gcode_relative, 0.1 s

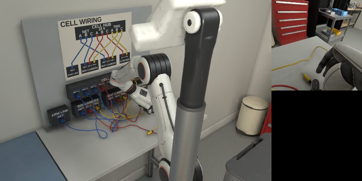R 575 -320 33, 23 -36 -91, -84 -55 0, 9, tips 25 45 154, 25 88 157, 9 61 105, -14 57 94, -30 55 85. Base. Camera -288 468 772, 69 -55 -47, -62 -79 1

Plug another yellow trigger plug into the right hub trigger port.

G91 G1 X-0.2 Y-0.4 Z-0.1 A0.0 B0.0 C0.0 S8.6
